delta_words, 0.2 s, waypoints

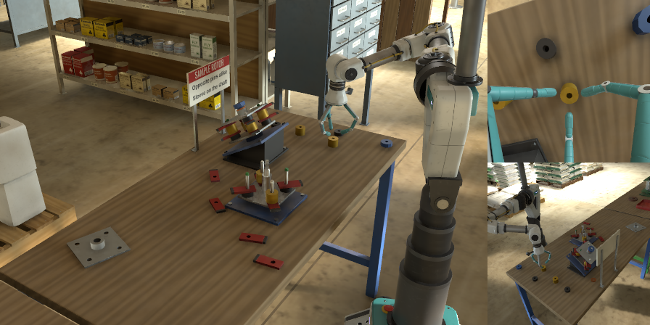R 344 951 1964, 0 100 0, 22 0 -98, 51, tips 0 -32 172, 27 16 171, -27 16 171. Base. Camera 988, -1 48 88, 100 1 0

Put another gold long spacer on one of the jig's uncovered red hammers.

R left 2 down 54 near 2 close 4t500502496i499499496m501499496 B500499500
